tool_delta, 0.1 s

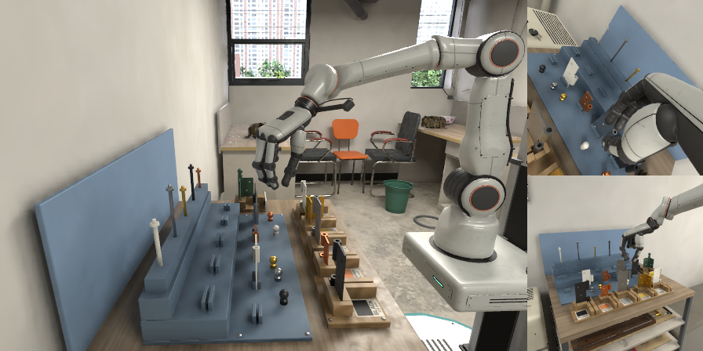R 40 244 774, -8 100 -4, -85 -9 -52, 19, tips 21 46 177, 34 87 178, 9 87 178, -14 57 94, -30 55 84. Base. Camera 359, 0 29 96, 100 0 0

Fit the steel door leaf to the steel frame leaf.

R496523499500498519501t500500500i500500500m500500500r500500500l500500500 B500500500
